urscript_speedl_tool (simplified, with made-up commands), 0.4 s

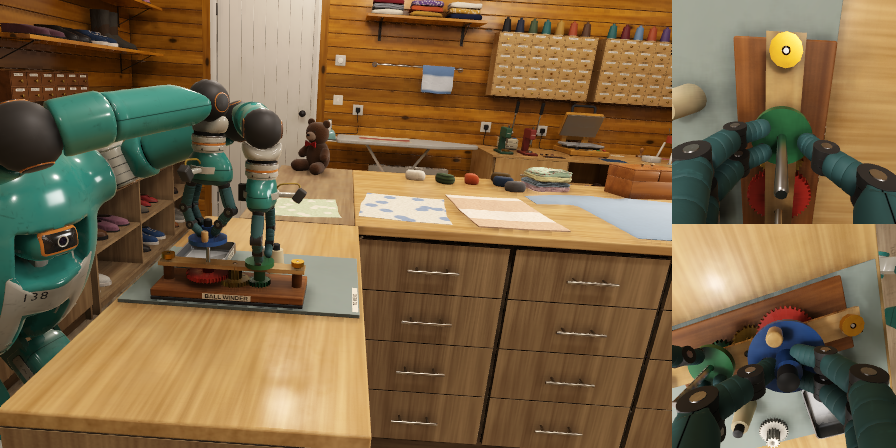R -222 281 874, -1 100 0, -96 -1 28, 8, tips 0 -12 144, 12 13 146, -12 13 146. L -124 323 873, 1 100 -1, -3 -1 -100, 21, tips 0 20 146, 12 -19 147, -12 -18 147. Base. Camera 1298, 2 28 96, 100 -6 0

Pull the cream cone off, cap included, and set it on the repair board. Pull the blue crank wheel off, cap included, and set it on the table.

right: speedl(in_tool([0.132, -0.032, 0.016, 0.00, 0.00, 0.00]), a=5)
right: rq_move(255)
right: set_thumb([0.000, -0.038, 0.026])
right: set_index([0.000, 0.029, 0.019])
right: set_middle([0.000, 0.030, 0.018])
left: speedl(in_tool([0.001, -0.010, -0.163, 0.00, 0.00, 0.00]), a=5)
left: rq_move(209)
left: set_thumb([0.000, -0.006, -0.003])
left: set_index([0.000, 0.011, -0.003])
left: set_middle([0.000, 0.010, -0.004])
set_base([0.000, 0.000, 0.000])
